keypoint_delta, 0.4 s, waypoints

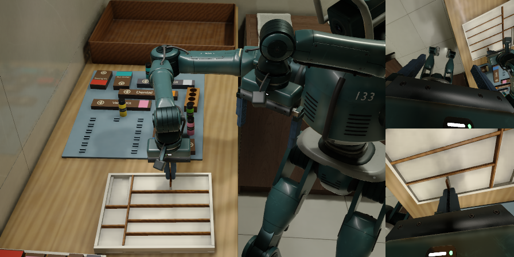R -65 899 933, 0 99 11, -100 0 0, 4. L 150 608 760, 0 100 0, -80 0 60, 110. Base. Camera 956, 0 62 78, 100 0 0

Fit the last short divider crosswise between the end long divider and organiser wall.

R500510500496500500504500500 L500500500 B500500500
